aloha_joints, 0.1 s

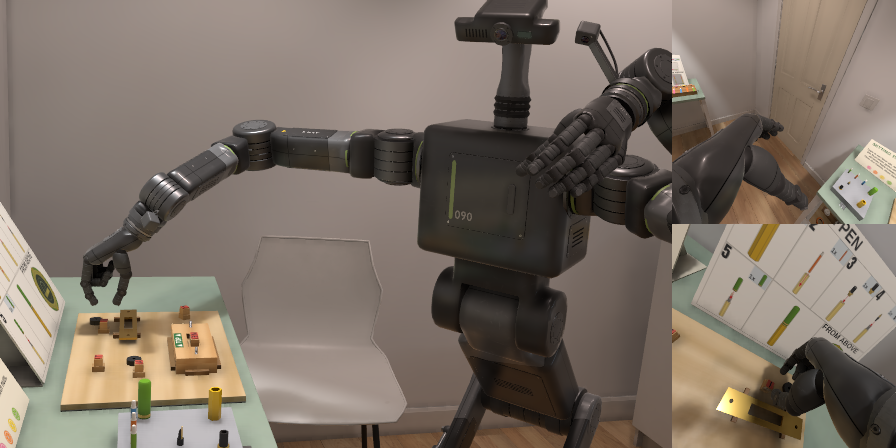R joints 87 81 -99 92 53 -57 70, 471 -571 859, 0 1 -100, 72 -69 0, 14, tips 15 26 124, 15 67 125, 6 44 74, -10 40 66, -21 39 60. L joints 76 58 -27 125 64 -91 95, 468 225 1211, 43 -60 -68, -86 -50 -10, 96, tips 15 12 123, 21 -106 124, 4 -106 125, -13 -107 122, -28 -104 102. Torso joints 267. Camera 1345 561 1320, -80 -56 -21, -59 81 7
[1.321, 1.010, -0.466, 2.187, 1.124, -1.587, 1.653, 1.00, 0.015, 0.012, 0.123, 0.021, -0.106, 0.124, 0.004, -0.106, 0.125, -0.013, -0.107, 0.122, -0.028, -0.104, 0.102, 1.525, 1.422, -1.730, 1.605, 0.925, -0.994, 1.219, 0.14, 0.015, 0.026, 0.124, 0.015, 0.067, 0.125, 0.006, 0.044, 0.074, -0.010, 0.040, 0.066, -0.021, 0.039, 0.060, 0.267]

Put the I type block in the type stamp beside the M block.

[1.321, 1.010, -0.467, 2.187, 1.124, -1.588, 1.653, 1.00, 0.015, 0.012, 0.123, 0.021, -0.106, 0.124, 0.004, -0.106, 0.125, -0.013, -0.107, 0.122, -0.028, -0.104, 0.102, 1.493, 1.410, -1.741, 1.587, 0.898, -0.956, 1.251, 0.15, 0.016, 0.026, 0.124, 0.015, 0.067, 0.125, 0.006, 0.044, 0.074, -0.010, 0.040, 0.066, -0.021, 0.039, 0.060, 0.267]
